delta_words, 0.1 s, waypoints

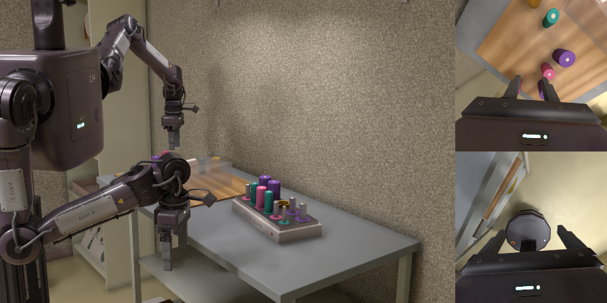R -124 551 1163, 0 100 0, -20 0 -98, 110. L -207 498 2018, 0 100 0, -25 0 -97, 44. Base. Camera 605, 0 25 97, 100 0 0

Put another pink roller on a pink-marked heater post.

R right 0 L left 29 down 6 away 37 tipaway 0 B500500500
